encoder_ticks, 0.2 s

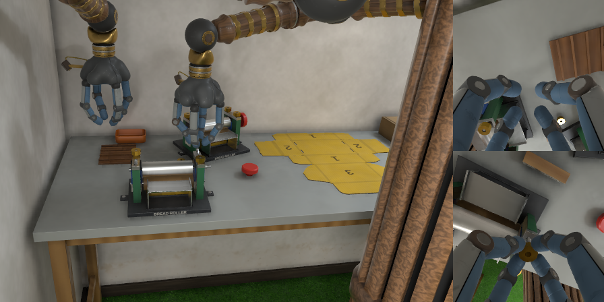R joints -17 83 -100 82 84 -79 -141, 473 334 165, 1 0 -100, -49 -87 0, 19, tips 0 -20 178, 19 0 178, 0 19 178, -19 -1 178. L joints 73 95 -110 96 93 -69 -138, 631 558 189, 1 0 -100, 94 35 1, 34, tips 0 26 178, 27 0 179, 0 -27 178, -26 0 179. Torso joints 417. Base. Camera -489 649 594, 84 -35 -41, -36 -93 6
1858,2996,905,2979,3006,1150,443,19,0,-20,178,19,0,178,0,19,178,-19,-1,178,2879,3131,793,3139,3106,1266,478,34,0,26,178,27,0,179,0,-27,178,-26,0,179,417,0,0,2048

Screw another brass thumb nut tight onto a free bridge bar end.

1857,2991,899,2975,3001,1157,442,4,0,-5,169,-5,-2,163,1,-4,164,5,0,164,2878,3131,792,3139,3105,1266,478,34,0,26,178,27,1,179,0,-27,178,-26,-1,178,417,0,0,2048
